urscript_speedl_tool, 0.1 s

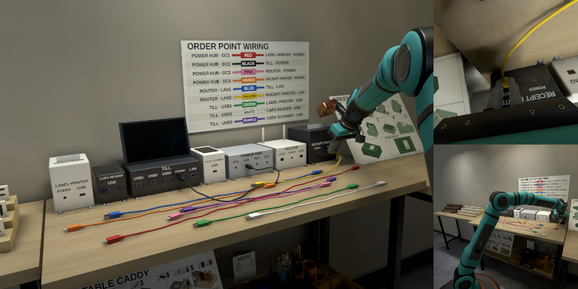R 435 280 1242, -24 82 51, -90 0 -44, 14. Camera 330, -1 19 98, 100 5 0

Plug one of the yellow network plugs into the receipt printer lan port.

speedl(in_tool([0.000, 0.000, 0.000, 0.02, 0.04, -0.04]), a=5)
rq_move(189)
